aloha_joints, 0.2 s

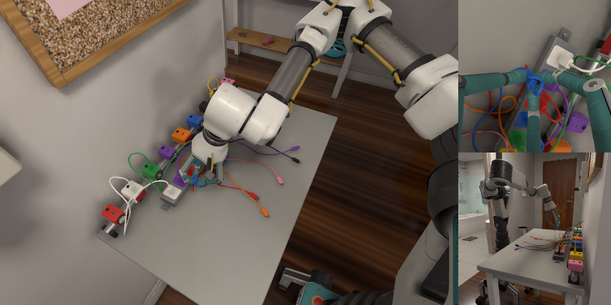R joints 110 44 -110 133 69 -68 96, 560 -68 92, 35 13 -93, 94 -6 35, 2, tips 0 -15 198, 4 0 200, -3 0 200. Torso joints 277. Base. Camera 277 201 681, 32 -53 -79, -88 -47 -4
[1.920, 0.770, -1.925, 2.317, 1.200, -1.187, 1.676, 0.01, 0.000, -0.015, 0.198, 0.004, 0.000, 0.200, -0.003, 0.000, 0.200, 0.277, 0.000, 0.000, 0.000]

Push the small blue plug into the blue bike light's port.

[2.004, 0.861, -1.900, 2.359, 1.336, -1.236, 1.576, 0.24, 0.000, 0.009, 0.188, -0.032, -0.018, 0.179, 0.033, -0.019, 0.178, 0.278, 0.000, 0.000, 0.000]
